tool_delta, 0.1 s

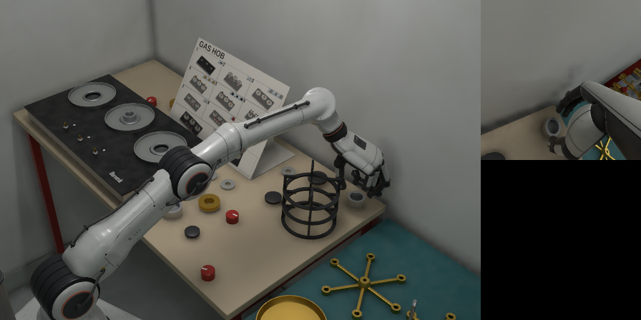R 329 1123 1340, -2 100 1, 97 2 -25, 58, tips 22 27 176, 33 106 178, 9 106 178, -14 57 94, -30 55 84. Base. Camera 1187, 0 61 79, 100 0 0

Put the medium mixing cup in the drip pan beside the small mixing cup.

R500500502500500500499t500500500r500500500l500500500
